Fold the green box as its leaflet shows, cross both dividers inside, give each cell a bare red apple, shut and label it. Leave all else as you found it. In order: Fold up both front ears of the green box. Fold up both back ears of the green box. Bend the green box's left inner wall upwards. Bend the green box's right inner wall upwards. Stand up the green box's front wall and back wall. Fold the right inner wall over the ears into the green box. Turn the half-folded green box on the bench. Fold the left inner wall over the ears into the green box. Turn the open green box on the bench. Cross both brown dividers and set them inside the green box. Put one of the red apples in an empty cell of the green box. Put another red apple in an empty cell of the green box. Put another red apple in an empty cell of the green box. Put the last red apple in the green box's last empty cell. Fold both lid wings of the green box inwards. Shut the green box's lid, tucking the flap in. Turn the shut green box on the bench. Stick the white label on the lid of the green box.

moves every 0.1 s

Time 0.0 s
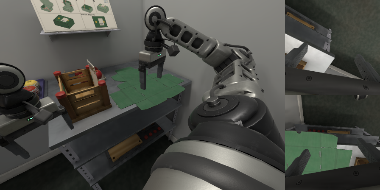C536 R511555350500600500439500421110e574531335 L429579298500600500439500421110e406533230 E447536

hold
R500498500e500498500 L500498500
R500492500e500492500 L500492500e500492500
R500485500e500485500 L500485500e500485500
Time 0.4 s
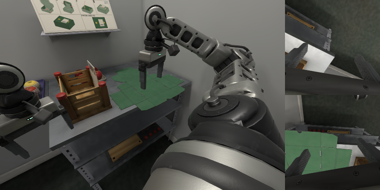C536 R511555350500600500439500421110e574532335 L429578298500600500439500421110e406534230 E447536

R500478500e498482501 L500478500e500479500
R500473500e497482502 L500473500e500476500
R500474500e498479501 L500474500e500476500
R500477500e500477500 L500477500e500477500
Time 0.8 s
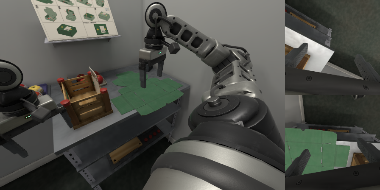C536 R511554350500600500439500421110e573533336 L429577298500600500439500421110e406533230 E447536

R500478500e501477500 L500478500e500478500
R500478500e500477500 L500478500e500478500
R500477500e501477500 L500478500e500478500
R500477500e501477500 L500478500e500477500
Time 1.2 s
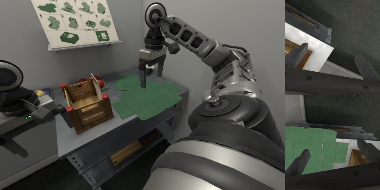C536 R511554350500600500439500421110e573533336 L429577298500600500439500421110e406533230 E447536

R500478500e500478500 L500479500e500478500
R500483500e502477498 L500483500e500480500
R500490500e504481497 L500490500e500487500
hold
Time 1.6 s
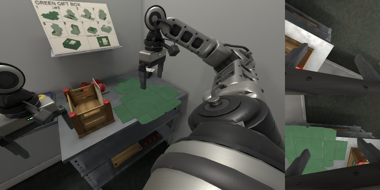C536 R511555350500600500439500421110e574532335 L429579298500600500439500421110e406533230 E447536

hold
hold
hold
hold
hold
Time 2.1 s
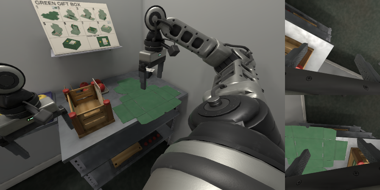C536 R511555350500600500439500421110e574531335 L429579298500600500439500421110e406533230 E447536

L500500502501501501500
L498500506504503502500
L497500510507505503500
L495500514509506504500
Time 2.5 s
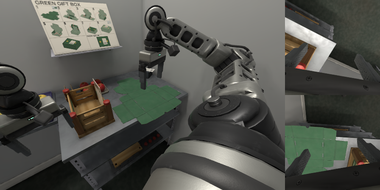C536 R511555350500600500439500421110e574531335 L428579300497600505436502423110e406533230 E447536

L494500518512509506500
L493498522514512508500
L493495526517514510500e497497497
L494491530519517512500e496494494
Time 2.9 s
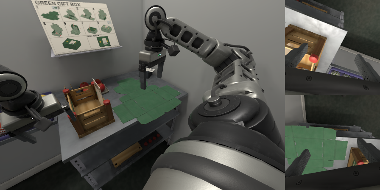C536 R511555350500600500439500421110e575531335 L426578310489596526424509436110e405533228 E447536

L496486532521520514500
L499481533522523517500
L503474533523527520500
L507468532524530523500e495496492
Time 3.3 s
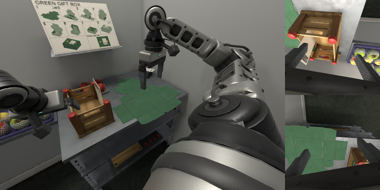C536 R511555350500600500439500421110e575531335 L425570324483578560405503468110e403532226 E447536

Re500500500 L510461529526532527500e494493489
L513454524526533532500
L517450517526534538500
L521449510526535544500
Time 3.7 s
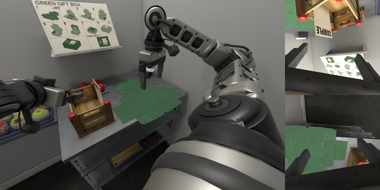C536 R511555350500600500439500421110e574531335 L431551334492542590409461510110e400528221 E447536

L526451502526535548500
L533456492526535551500
L539467481525536554500
L542480472525536556500
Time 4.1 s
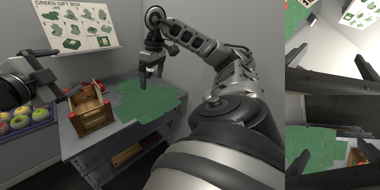C536 R511555350500600500439500421110e574531335 L444533331524511596472406518110e397523214 E447536

L542495464524535557500
L539509457523535557500
L533521452521536556500
L523533449519537554500
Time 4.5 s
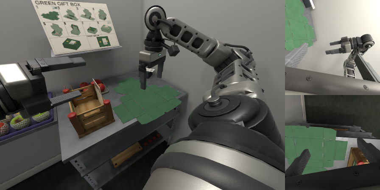C536 R511555350500600500439500421110e574531335 L461536313561518577553418477110e396517206 E447536

L511542447517537552500
L499547446515537549500
L488548447512536547500
L478547450508535544500
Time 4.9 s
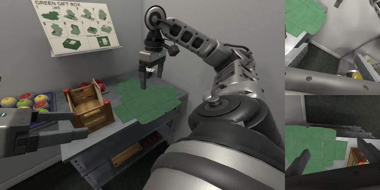C536 R511555350500600500439500421110e575531335 L461555291569554548567478429110e395514199 E447536

L469543453505534541500e500493487
L461538456502532538500e499496486
L458531459500529534500e500495487
L457524463498527531500e501494489
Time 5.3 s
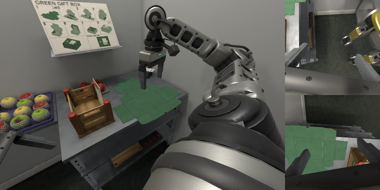C536 R511555350500600500439500421110e575531335 L446571271545586524529511405110e395511192 E447536

L458518467496524528500e501495490
L460513472495520524500
L463508476494517520500
L469505479494514517500
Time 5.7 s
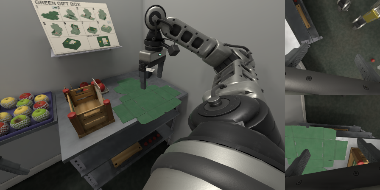C536 R511555350500600500439500421110e574531335 L429577258516598508493509401110e395509188 E447536

L475502484495511513500e500499495
L481501488496508510500e499501496
L487500492497506507500
L493500495
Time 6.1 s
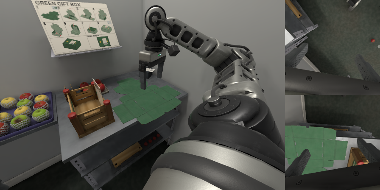C536 R511555350500600500439500421110e575531335 L420578253501600501479501402110e395509186 E447536

hold
hold
hold
hold
R498501499499500501500
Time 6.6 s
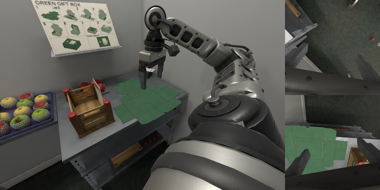C536 R511555350500600500439500421110e575531335 L419578252500600500479500402110e395509186 E447536

R495502496498501502500
R492503493496503503500
R488504489494504504500
R484505485491506506500
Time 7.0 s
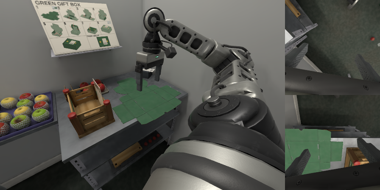C536 R506557346494600493436491424110e574532335 L419578252500600500479500402110e395508186 E447536

R481505482489507507500
R478504478486509507500
R475503473483511507500
R472500469479513507500
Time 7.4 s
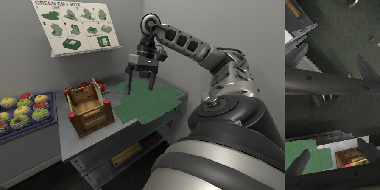C536 R497559335482595473428469439110e572534337 L419578252501600500479500402110e395508186 E447536

R471497466476515507500e496504503
R469492464473517505500e497502503
R468487462469518503500e495502503 Le501498500
R468481462465520500500e493503504
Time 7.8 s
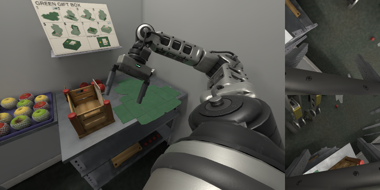C536 R485556322468578447420448471110e570536338 L419578252500600500479500402110e395508186 E447536

R468475464461522497500e494505503
R467470467457522493500e493505504
R466466473454522488500e492504505
R466463481451522484500e491504504
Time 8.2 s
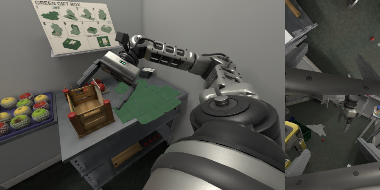C536 R471543308452541422415458530110e566538340 L419578252500600500479500402110e395508186 E447536

R465462489447521479500e491505504
R464464498444519475500e491506504
R462469508442517472500e488504505
R461477517440515468500e491504504
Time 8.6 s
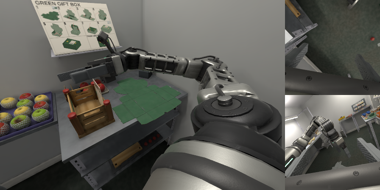C536 R453527307433492426430540559110e562540342 L419578252501600500479500402110e395508186 E447536

R460487525438513465500e490504504
R459500530436512463500e490503504
R457510533437512463500e487501505
R457513534443513466500e483497506
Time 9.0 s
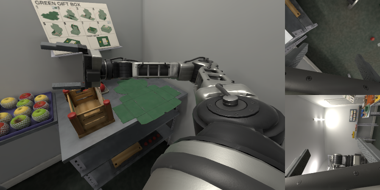C536 R435528320413478457477597497110e557541344 L419578252500600500479500402110e395508186 E447536

R459512533451515470500
R463512529458515472500
R468515524461515473500
R474518521463516474500
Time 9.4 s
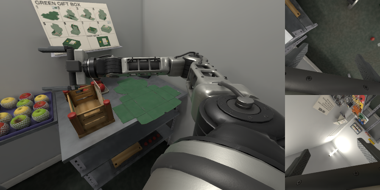C536 R420534331401499486508579440110e548537346 L419578252500600500479500402110e395508186 E447536

R481523517465518474500
R488526513467519475500e481486503 Le500500500
R495527510470519475500e482481502 Le500500500
R501527509473520475500e484480501
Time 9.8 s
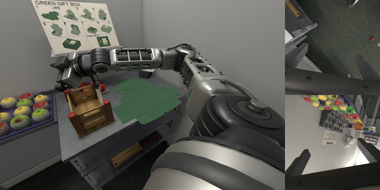C536 R416545337406534505509538408110e539531348 L419578252500600500479500402110e395508186 E447536

R507528507476521476500e484482500
R512530508481521476500e483483499
R516534509485519474500e483487499
R519538508489515473500e480490498
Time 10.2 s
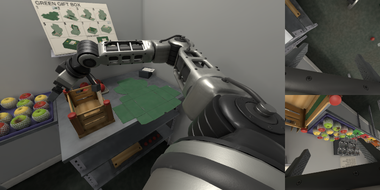C536 R421559340429568516489512401110e532524347 L419578252500600500479500402110e395508186 E447536

R521538505491511472500e479494498
R522533501492508473500e480497498
R523527497492506475500
R524522495493505477500
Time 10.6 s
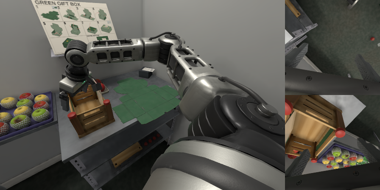C536 R431572340462591513481506402110e524522346 L419578252501600500479500402110e395508186 E447536

R522516493494503480500
R520512492494502482500
R518509492494502484500
R516506492495502486500
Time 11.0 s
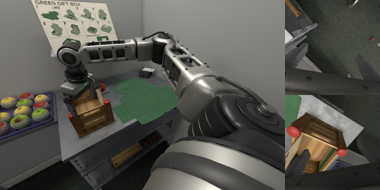C536 R439577337487599505479502402110e519521346 L419578252500600500479500402110e395508186 E447536

R514504493496501488500
R511502494496500491500
R507501496497500493500
R504500497
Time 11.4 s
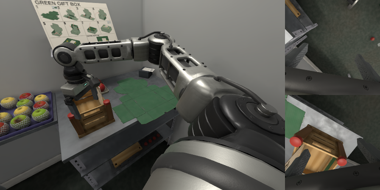C536 R443577334499600500479500402110e516521345 L419578252500600500479500402110e395508186 E447536

R502500499500500498500
R501500500
hold
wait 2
B500500495
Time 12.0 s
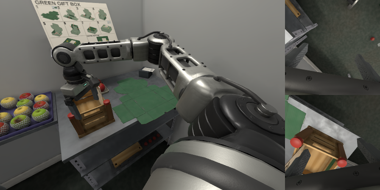C536 R444578334500600500479500402110e515521345 L419578252501600500479500402110e395508186 E447536

B500500487
B500500478
R501500501 L500500501 B500500469
B500500461
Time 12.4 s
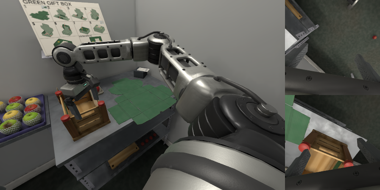C536 R444578334500600500479500402110e515521345 L419578253501600500479500402110e395508186 E447536

B500500453
B500500447
L501500501 B500500440
R501500500 B500500434
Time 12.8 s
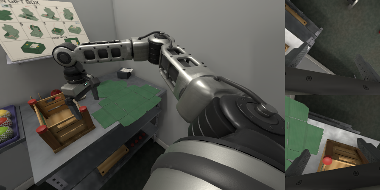C536 R444578334500600500479500402110e516521345 L419578253501600500479500402110e395508186 E447536

B500500429
B500500425
L500500500500501501500 B500500421
B500500419
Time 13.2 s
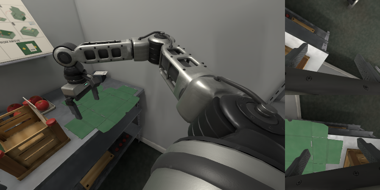C536 R444578334500600500479500402110e516521345 L419578253500600500478500402110e395508186 E447536

L500499500500500500500 B500500417
B500500417
R500500500 L500500500 B500500417
B500500419
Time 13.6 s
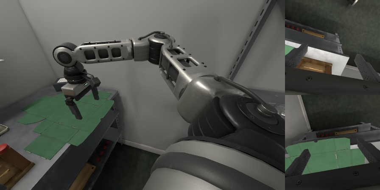C536 R444578334500600500479500402110e520521345 L419577253500600500478500402110e394508190 E447536

B500500421
B500500424
R500500500 B500500429
B500500434
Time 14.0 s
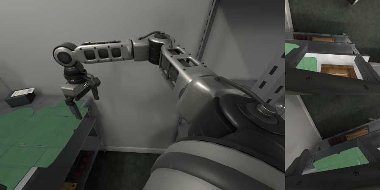C536 R444578334500600500479500402110e516521345 L419578253500600500478500402110e395508186 E447536

L500500499 B500500439
B500500445
B500500453
B500500461
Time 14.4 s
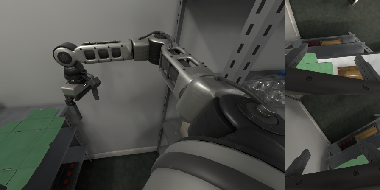C536 R444578334500600500479500402110e518521345 L419578253500600500478500402110e395508188 E447536

R499500499 B500500468
B500500477
L500500499 B500500486
R499500499 L499500499 B501500494
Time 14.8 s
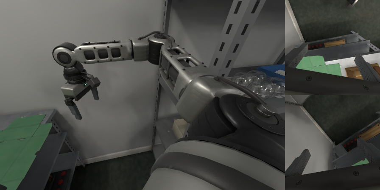C536 R444578334500600500479500402110e515521345 L419578253500600500478500402110e395508186 E447536

L499500499 B506500499
R499500500 B517500501
B530500500
B543500500
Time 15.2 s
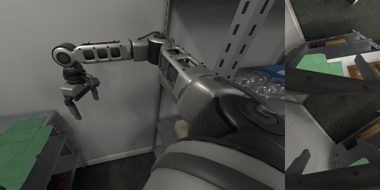C535 R444577334500600501479501402110e515521345 L419577252500600500478500402110e395508186 E447536

B552500500
B559500501
B563500501
B565500500
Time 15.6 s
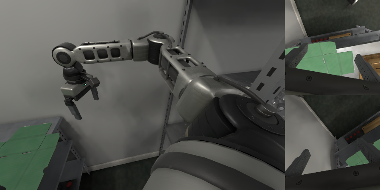C536 R444577334500600500479500402110e515521345 L419578252500600500478500402110e395508186 E447536

B564500500
B560500500
B554500501
B546500501
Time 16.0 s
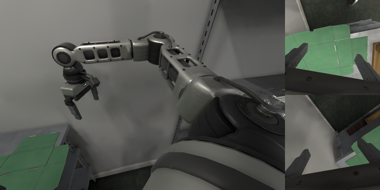C536 R444578334500600500479500402110e515521345 L419578252500600500478500402110e396508186 E447536

B536500500
B524500500
B512500500
B503500506
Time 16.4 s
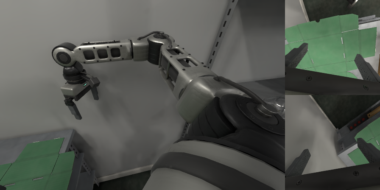C536 R444578334500600500479500402110e516521344 L419578252500600500478500402110e396508186 E447536

B499500519
B499500536
L499500499 B500500551
R498500499 L499500499500499500500 B501500561
